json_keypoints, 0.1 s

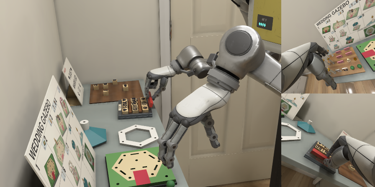R 350 -412 60, 32 -12 -94, 88 -33 35, 0, tips 17 40 134, 17 63 135, 7 48 68, -12 46 60. L 552 200 218, 0 0 -100, -100 0 0, 104, tips 9 10 133, 25 -112 135, 6 -113 135, -11 -113 131. Base. Camera 866 688 596, -36 -84 -39, -91 41 -5
{"right": {"points": [310.9, -397.6, 172.7, 341.1, -408.6, 56.7, 358.6, -415.3, 63.6], "thumb": [16.8, 39.6, 134.0], "index": [17.1, 62.5, 135.1], "middle": [6.9, 48.3, 68.2], "ring": [-11.6, 46.2, 59.7]}, "left": {"points": [551.9, 200.2, 337.7, 489.7, 200.2, 217.9, 613.4, 200.1, 217.6], "thumb": [8.8, 9.9, 133.1], "index": [24.9, -112.4, 134.9], "middle": [6.5, -112.6, 135.3], "ring": [-11.3, -113.2, 131.3]}, "base": [0.0, 0.0, 0.000]}

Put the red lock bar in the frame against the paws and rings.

{"right": {"points": [311.3, -397.7, 171.4, 341.3, -409.2, 55.4, 358.8, -415.8, 62.3], "thumb": [17.6, 51.0, 130.6], "index": [19.1, 52.7, 132.1], "middle": [6.8, 48.3, 68.0], "ring": [-11.6, 46.3, 59.6]}, "left": {"points": [551.9, 200.3, 337.7, 489.9, 200.3, 217.8, 613.6, 200.2, 217.6]}}
